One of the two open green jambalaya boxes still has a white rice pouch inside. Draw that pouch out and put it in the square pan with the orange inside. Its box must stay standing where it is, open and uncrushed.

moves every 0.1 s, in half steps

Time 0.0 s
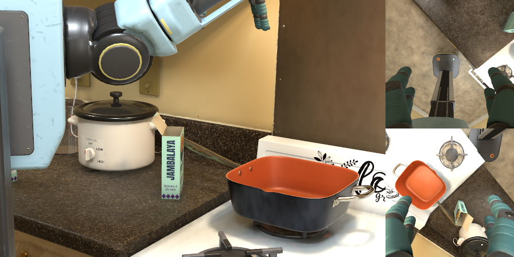C514 R517519546500600500402500479112t519434631i519566631m481566631r481434631e530484473 L412522544500600500598500521112t519566631i519434631m481434631r481566631e352476496

R499498496t500501500i500499500m500499500r500501500 L497500497
R496504501500490500500t500512500i500488500m500488500r500512500
R491514511500472500500
R486528526501444502500t500511500i500489500m500489500r500511500 L499498496
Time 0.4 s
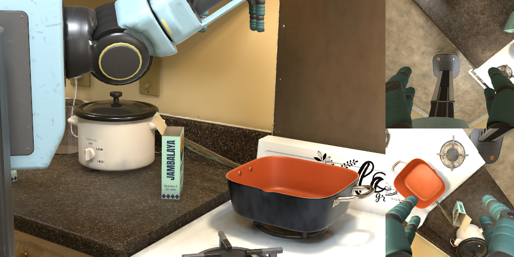C514 R517520547500600500404500472095t519445631i519556632m481556632r481444632e530485473 L411522544500600500598500521112t519566631i519434631m481434631r481566631e352476496

R482540540501418502500t500510499i500490499m500490499r500510499
R479550550499398503500t500511500i500490500m500490500r500510500
R478554554499388503500t500511500i500489500m500489500r500511500
R477556555499384503500t500512500i500489500m500489500r500511500
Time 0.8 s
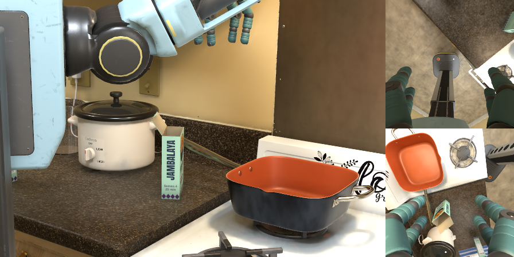C514 R514528555499600498431498427071t519457631i519545631m481545631r481455631e532489481 L412522544500600500598500521112t519566631i519434631m481434631r481566631e352476496

R477556555499382504500t500512500i500489500m500489500r500511500
R476554553499382503500t500512500i500489500m500489500r500511500
R478552552499380503500t500512500i500489500m500489500r500511500
R478552552499380503500t500512500i500488500m500488500r500512500
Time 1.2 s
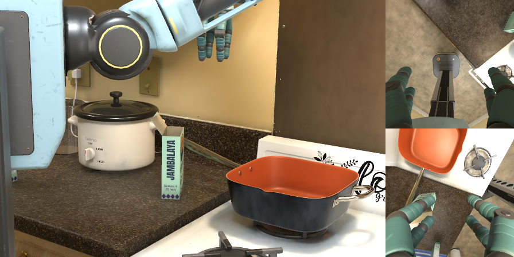C514 R511536563499600496488496401044t519472631i519532632m481532632r481468632e531491491 L412522544500600500598500521112t519566631i519434631m481434631r481566631e352476496

R478552552499380503500t500512500i500488500m500488500r500512500
R478550552498382501500t500511500i500487500m500487500r500513500
R477548550498382501500t500506500i500488500m500488500r500512500
R478548548500380500500t500504500i500494500m500494500r500506500
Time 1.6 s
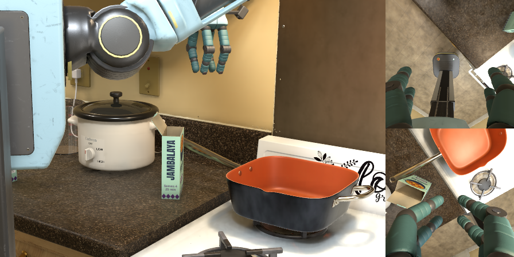C514 R508544571502600494549494413019t519484631i519518632m481518632r481482632e527491499 L412522544500600500598500521112t519566631i519434631m481434631r481566631e352476496

R478546546500380500500t500502499i500497499m500497499r500503499
R478546546500380500500t500505498i500493497m500493497r500507497
R480544545499380498500t500501500i500498500m500498500r500502500
R479544543499380498500
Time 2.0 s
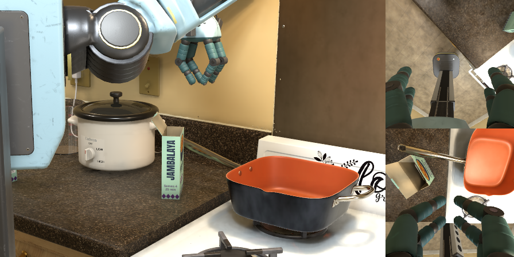C514 R505552579505600495591493459011t519487630i519514630m481514630r481486630e523492507 L412522544500600500598500521112t519566631i519434631m481434631r481566631e352475496

R479542543499380498500t500498501i500501501m500501501r500499501
R481542543501380497500
R498500501500500500500
hold
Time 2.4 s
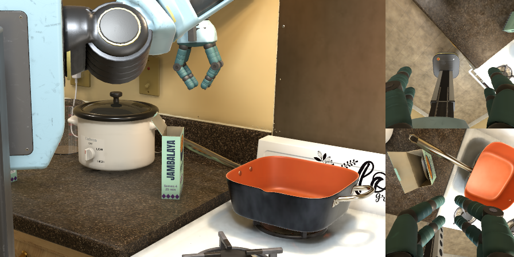C514 R504553581507600496597493477014t519485631i519515631m481515631r481485631e521492509 L412522544500600500598500521112t519566631i519434631m481434631r481566631e352476496

hold
hold
hold
R497510497499482498500
R494520494499464498500
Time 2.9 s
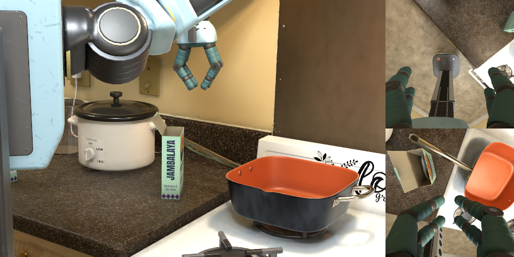C514 R504554581507600496597492479014t519485631i519515631m481515631r481485631e521492510 L412522544500600500598500521112t519566631i519434631m481434631r481566631e352476496

R490532491499440496500
R488536489498424494500
R486540490498414494500
R483540495497408492500
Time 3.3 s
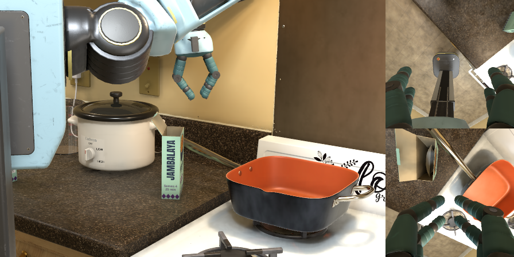C514 R502560580511599498598490514014t519485631i519515631m481515631r481485631e522494509 L412522544500600500598500521112t519566631i519434631m481434631r481566631e352475496

R485540505500406494500
R486540513500406494500
R486538520502406493500
R486534526502406493500
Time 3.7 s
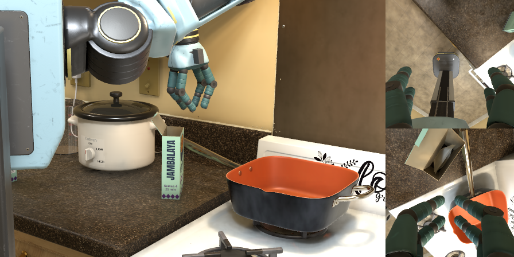C514 R501566582514599504579487560014t519485631i519515631m481515631r481485631e522496511 L412522544500600500598500521112t519566631i519434631m481434631r481566631e352476496

R485530531504406492500
R485526537504406494500e494518519
R486524545504406494500e494522519
R488522551507406495500
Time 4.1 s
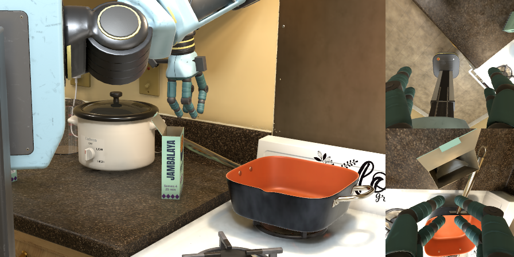C514 R498571588513598512540483590014t519485631i519515631m481515631r481485631e521498513 L412522544500600500598500521112t519566631i519434631m481434631r481566631e352475496

R489518553507414495500
R489514548506426498500
R490508539506442498500
R493506530504458499500
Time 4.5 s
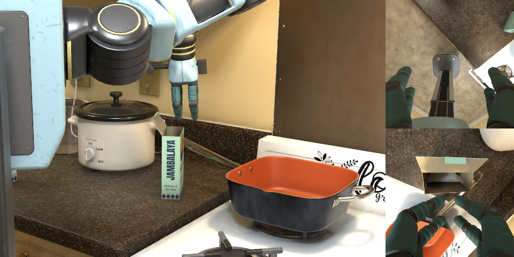C514 R497574596508598519500481598014t519485631i519515631m481515631r481485631e519500516 L412522544500600500598500521112t519566631i519434631m481434631r481566631e352476496

R496502518504474499500
hold
hold
hold
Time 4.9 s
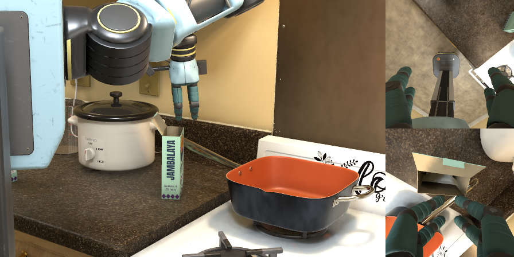C514 R496574599506597521488480597014t519485631i519515631m481515631r481485631e518501517 L412522544500600500598500521112t519566631i519434631m481434631r481566631e352476496

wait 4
R496496495
R495496493
hold
R498496494
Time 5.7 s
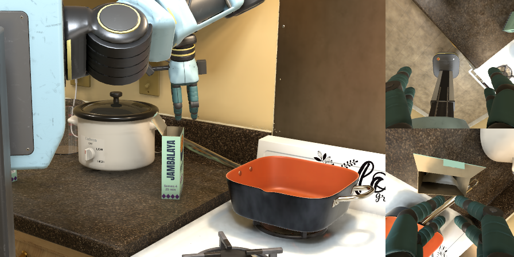C514 R496574599506597522488479597014t519485631i519515631m481515631r481485631e519501517 L412522544500600500598500521112t519566631i519434631m481434631r481566631e352476496

hold
hold
hold
R496512501502498493500
R493528505504498488500
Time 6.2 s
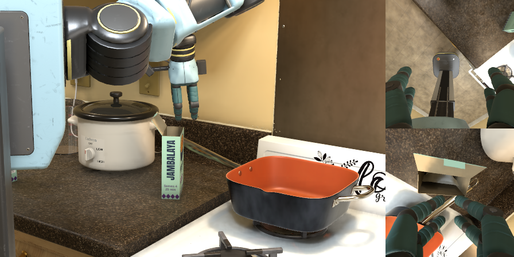C514 R496575599508597522488479597014t519485631i519515631m481515631r481485631e519501517 L412522544500600500598500521112t519566631i519434631m481434631r481566631e352476496

R490544508506498481500
R489554510507500477500
R493554509505498479500
R496550506503498484500
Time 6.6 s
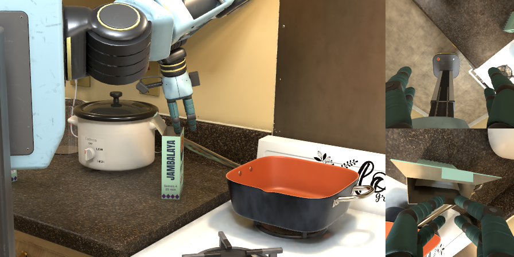C514 R495583601518595525485478596014t519485631i519515631m481515631r481485631e514501521 L412522544500600500598500521112t519566631i519434631m481434631r481566631e352476496

R499540503503498490500
R500530500502498493500
R500524500
R500520500
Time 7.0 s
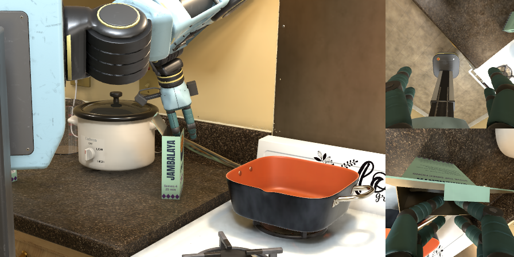C514 R495588602522594526483478596014t519485631i519515631m481515631r481485631e511502524 L412522544500600500598500521112t519566631i519434631m481434631r481566631e352476496

hold
R499506498501500502500
R499504496498500511500
R497504497495498523500
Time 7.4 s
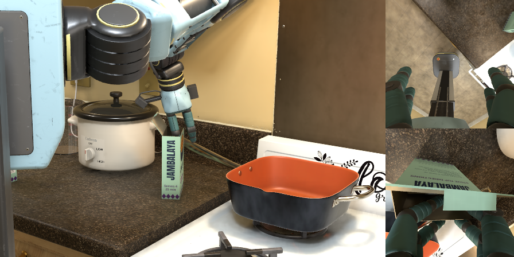C514 R495590602519595525484478596014t519485631i519515631m481515631r481485631e511503524 L412522544500600500598500521112t519566631i519434631m481434631r481566631e352476496

R496506495493498530500e517518494
R497506497492498532500
R497502497496498525500
R497500497497500516500
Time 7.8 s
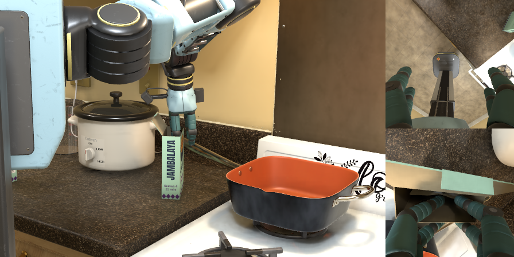C514 R495591602504598522486479597014t519485631i519515631m481515631r481485631e514506523 L412522544500600500598500521112t519566631i519434631m481434631r481566631e352475496

hold
hold
hold
hold
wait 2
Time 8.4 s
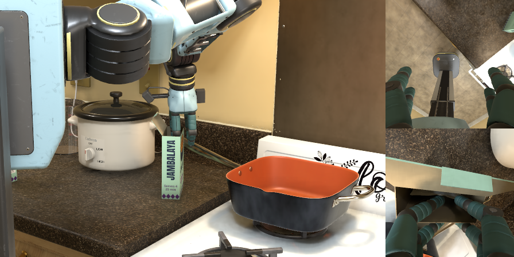C514 R495591602502598521486479597014t519485631i519515631m481515631r481485631e515506522 L412522544500600500598500521112t519566631i519434631m481434631r481566631e352475496

hold
hold
hold
hold
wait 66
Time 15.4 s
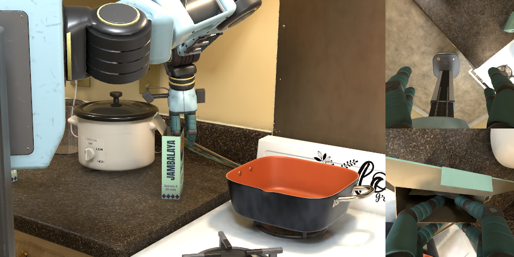C514 R495591602502598521486479597014t519485631i519515631m481515631r481485631e515506522 L412522544500600500598500521112t519566631i519434631m481434631r481566631e352475496

R496500495495496504500
R495504493488492508500
R495506491479492507500
R496506489474496505500e464512531
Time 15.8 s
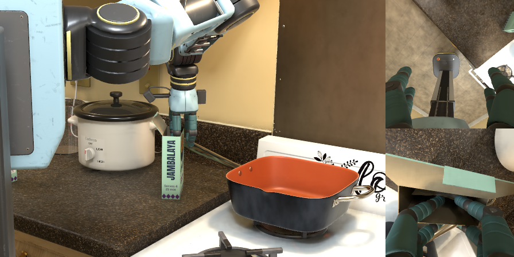C514 R494592601499599514484486598014t519485631i519515631m481515631r481485631e514508523 L412522544500600500598500521112t519566631i519434631m481434631r481566631e352475496

R497502491479500501500e464500525
Re474498517
R497496492495512498500
R499496492499524498500
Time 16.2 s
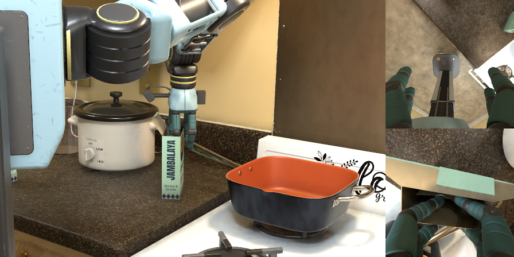C514 R494592600499600507487493599014t519485631i519515631m481515631r481485631e510507526 L412522544500600500598500521112t519566631i519434631m481434631r481566631e352475496

R499496490499534498500
R499498490499540498500
R499498490499542498500
R499498490499542498500
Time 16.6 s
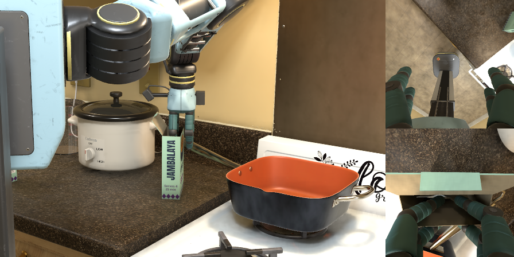C514 R494592599501600507507493600014t519485631i519515631m481515631r481485631e509506526 L412522544500600500598500521112t519566631i519434631m481434631r481566631e352476496

R501498489501542497500
R501498489501540497500
hold
R500498494500516500500
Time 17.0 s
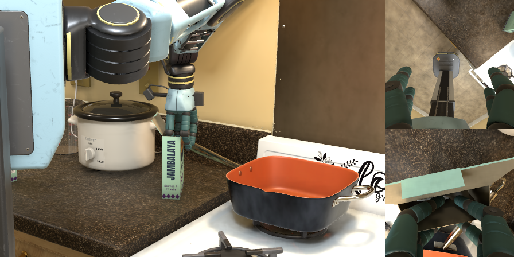C514 R495592598504600507526493596014t519485631i519515631m481515631r481485631e509504526 L412522544500600500598500521112t519566631i519434631m481434631r481566631e352476496

hold
hold
hold
hold
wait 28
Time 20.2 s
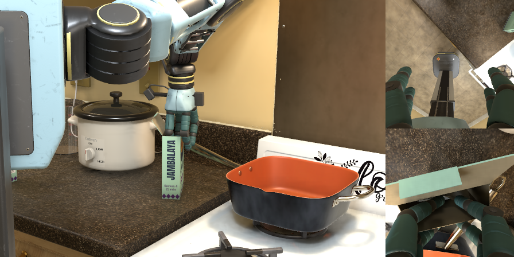C514 R495592598503600506528493596014t519485631i519515631m481515631r481485631e509504526 L412522544500600500598500521112t519566631i519434631m481434631r481566631e352476496

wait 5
R497496499501490496500
R498496501501478491500
R499496503502468487500
R499496504503462484500
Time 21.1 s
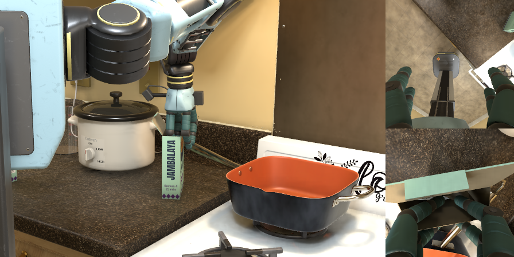C514 R495592598506600507519492598014t519485631i519515631m481515631r481485631e508504527 L412522544500600500598500521112t519566631i519434631m481434631r481566631e352476496

R499496504503462484500
R500496506503460484500
R500496506501462485500
R500496506504464486500
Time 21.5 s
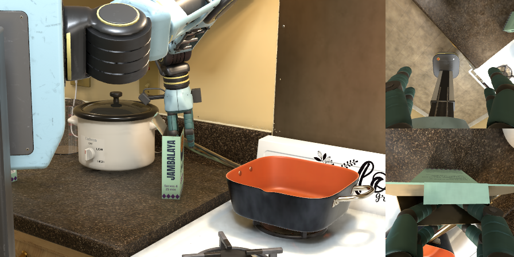C514 R495592600512599510498490599014t519485631i519515631m481515631r481485631e507503527 L412522544500600500598500521112t519566631i519434631m481434631r481566631e352476496

R502498506514474487500
R501500504526486489500
R501500502525494493500
R497498499518500498500
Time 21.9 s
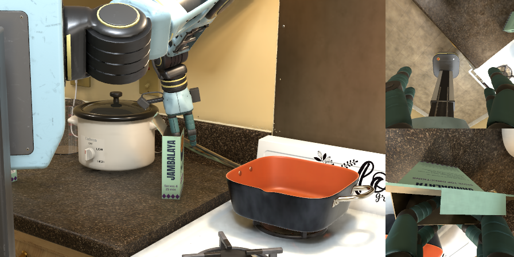C514 R496592601517596521486481597013t519485631i519515631m481515631r481485631e508501526 L412522544500600500598500521112t519566631i519434631m481434631r481566631e352476496

R497500497508508510500
R495502493503520522500
R495502493500528532500
R495502491499532534500t500501500i500499500m500499500r500501500
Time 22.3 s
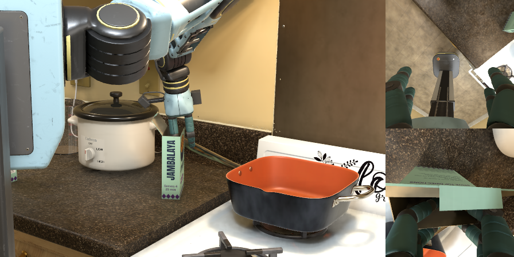C514 R495592601511597523495477597013t519485631i519515631m481515631r481485631e510501524 L412522544500600500598500521112t519566631i519434631m481434631r481566631e352476496

R495502491500534530500t500505498i500492497m500492497r500508497
R495502491501534521500t500510496i500485494m500485494r500515494
R495500491503536514500m500485494r500515494e511508494
R495500491503534509500i500492497m500491497r500509497e507504495
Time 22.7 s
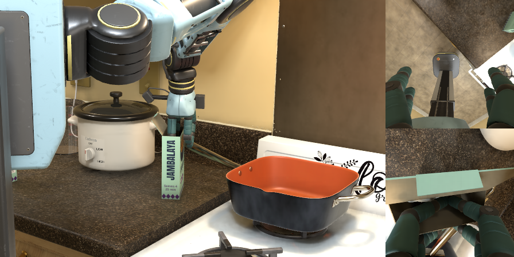C514 R494593600502597522516478596000t519492628i519505628m481506628r481494628e513503523 L412522544500600500598500521112t519566631i519434631m481434631r481566631e352476496

R495498491503526508500t500502500i500498500m500496499r500504499
R498498494501512504500t500500501i500500501m500499500r500501500
R499498498499492498500t500499501i500501501m500500501r500500501
R499496503500472494500i500502501m500501501r500499501
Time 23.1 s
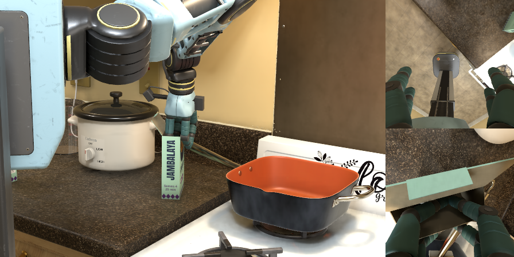C514 R494593600501597523525477594000t519492630i519506629m481507629r481493629e514503522 L412522544500600500598500521112t519566631i519434631m481434631r481566631e352476496

R497496503499458490500t500499501m500501501r500499501
R498496505500452487500i500502501
R498496505500450487500i500502501m500501501r500499501
R499496504500452487500
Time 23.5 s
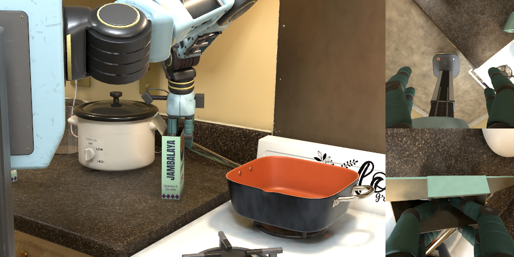C514 R494593601502597523502477597001t519491630i519508630m481508630r481492630e514504523 L412522544500600500598500521112t519566631i519434631m481434631r481566631e352476496

R499496503499464492500
hold
hold
hold
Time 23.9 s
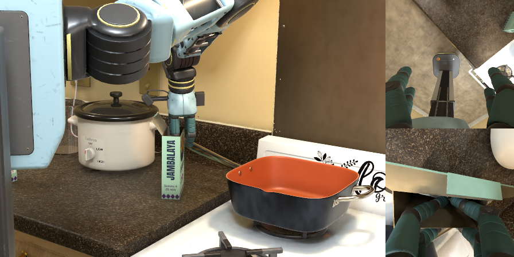C514 R494592602501597523486478596002t519490630i519509630m481509631r481491631e514505523 L412522544500600500598500521112t519566631i519434631m481434631r481566631e352476496

hold
Rm500501500r500499500
hold
hold
Ri500501501
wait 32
R501498496499504504500
R501500496499510511500t500499500i500501500m500501500r500499500
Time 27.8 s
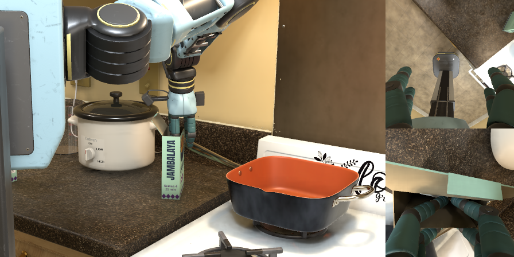C514 R494592602501597523486478596003t519490630i519510631m481510631r481490631e514505523 L412522544500600500598500521112t519566631i519434631m481434631r481566631e352476496

R502500495500514517500t500497500i500502500m500502500r500498500
R502500495500516519500t500496500i500504500m500504500r500496500
hold
hold
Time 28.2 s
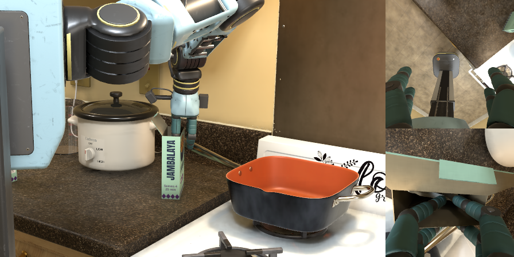C514 R495593601494597522495477597009t519487630i519513631m481513631r481487631e516506521 L412522544500600500598500521112t519566631i519434631m481434631r481566631e352476496

hold
hold
hold
hold
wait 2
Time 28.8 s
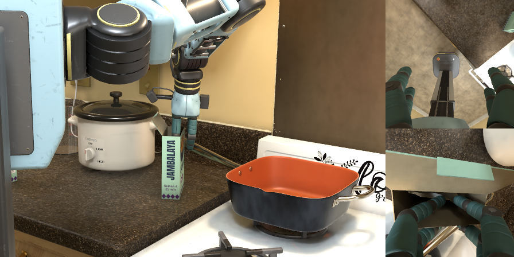C514 R495593601493597522496477597011t519486631i519514631m481514631r481486631e516506521 L412522544500600500598500521112t519566631i519434631m481434631r481566631e352476496

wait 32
R501488496499500503500
R502476495499502504500
R507464495501506515500
R513458494502510523500
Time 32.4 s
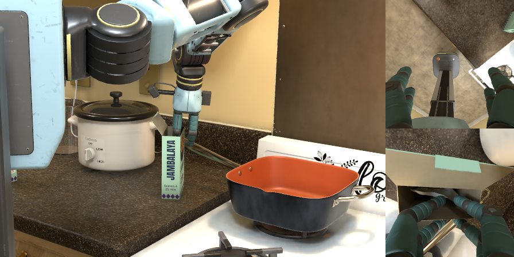C514 R495589601490597522499477597011t519486631i519514631m481514631r481486631e518506520 L412522544500600500598500521112t519566631i519434631m481434631r481566631e352476496

R511466494501510521500
hold
hold
R499496496499500503500
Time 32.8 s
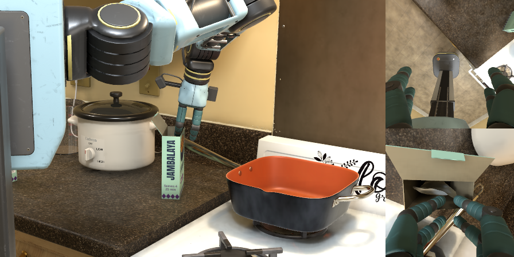C514 R497586601483596523504477597011t519486631i519514631m481514631r481486631e521507517 L412522544500600500598500521112t519566631i519434631m481434631r481566631e352476496

hold
hold
hold
Rt500499500i500499500
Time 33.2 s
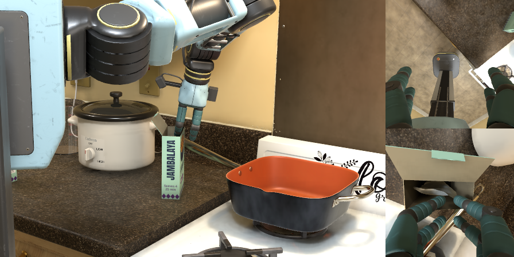C514 R496586601483596523504478597011t519486631i519514631m481514631r481486631e521507517 L412522544500600500598500521112t519566631i519434631m481434631r481566631e352476496

Rt500503499i500493498m500494498r500506498
Rt500499500i500499500m500499500r500501500
Rt500504499i500492497m500492497r500508497
Rt500509497i500486494m500486494r500514494
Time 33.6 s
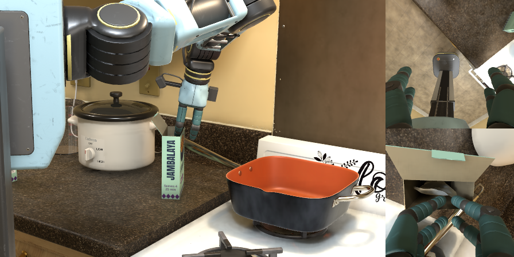C514 R496586601483596523504478597004t519488630i519509630m481509629r481491629e521507517 L412522544500600500598500521112t519566631i519434631m481434631r481566631e352476496

Rt500501500i500498500m500498500r500502500
Rt500497502i500507503m500506503r500494503
Ri500508503
hold
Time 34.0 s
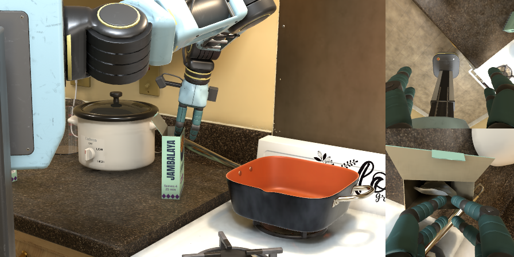C514 R497586601483596523504478597007t519488631i519511631m481511631r481489631e521507517 L412522544500600500598500521112t519566631i519434631m481434631r481566631e352476496

hold
R496496495493510492500m500501500r500499500
R495494491487518486500
R494490489480526479500
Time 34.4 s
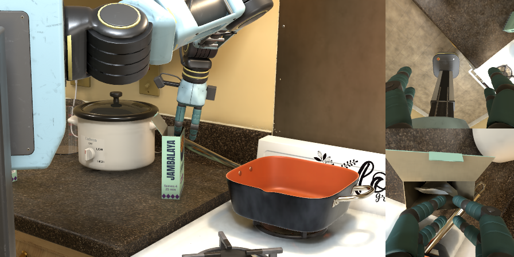C514 R496586600488597519508481598009t519487631i519512631m481513631r481487631e519506518 L412522544500600500598500521112t519566631i519434631m481434631r481566631e352476496

R492490488477528476500
R492490490475530477500
R492492490475528477500
R495492491481520483500
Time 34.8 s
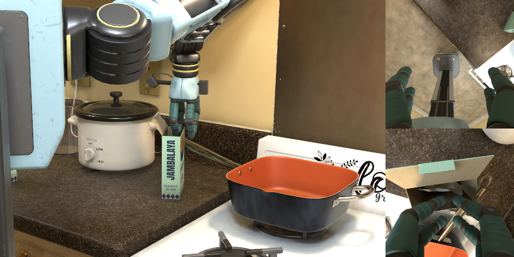C514 R496585599502600507521492597009t519487631i519512631m481513631r481487631e512503524 L412522544500600500598500521112t519566631i519434631m481434631r481566631e352476496

hold
R498496494496506495500
hold
hold
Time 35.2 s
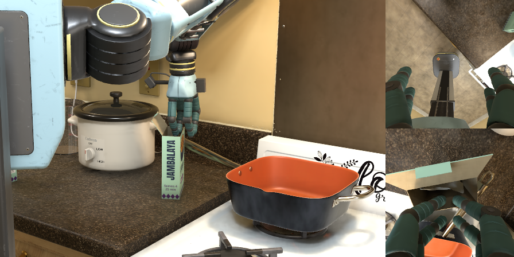C514 R496585598505600504525494597009t519487631i519512631m481513631r481487631e509502526 L412522544500600500598500521112t519566631i519434631m481434631r481566631e352475496

hold
R496504499507490495500
R496508501513478494500
R497510503518470490500
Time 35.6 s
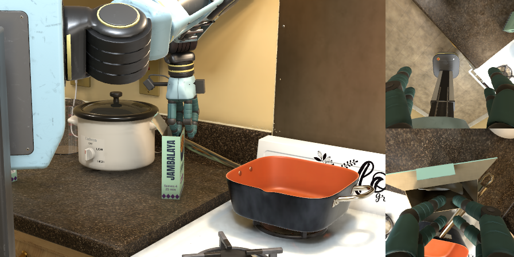C514 R496586599507599508519491598009t519487631i519512631m481513631r481487631e509502525 L412522544500600500598500521112t519566631i519434631m481434631r481566631e352476496

R497510503521466488500
R498512505521466488500
R498514505521466488500
R496512508523466488500
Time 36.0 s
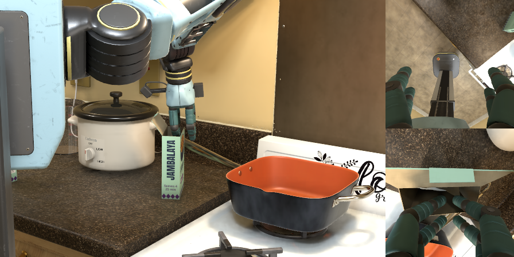C514 R496588600510597521500479598009t519487631i519512631m481513631r481487631e511500523 L412522544500600500598500521112t519566631i519434631m481434631r481566631e352476496

R498514505521466488500
R497520503516476492500
R497524499
R497522497504494499500
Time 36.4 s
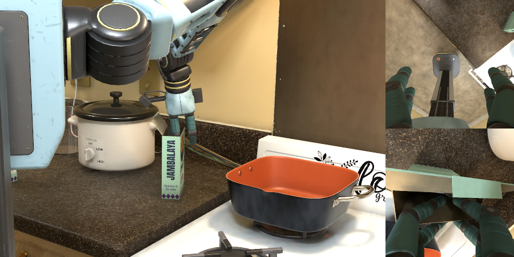C514 R495591602511595530487471595009t519487631i519512631m481513631r481487631e512500522 L412522544500600500598500521112t519566631i519434631m481434631r481566631e352476496

hold
R501504496501508502500
R502500495499518504500
R502500493501524508500
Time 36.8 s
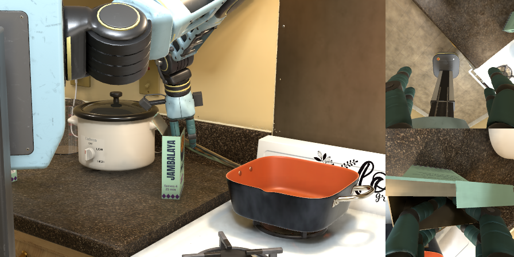C514 R496592602511595530492471595009t519487631i519512631m481513631r481487631e512500523 L412522544500600500598500521112t519566631i519434631m481434631r481566631e352476496

R502500493501526508500
R502498493500520506500
R501498496
R495498498500504506500
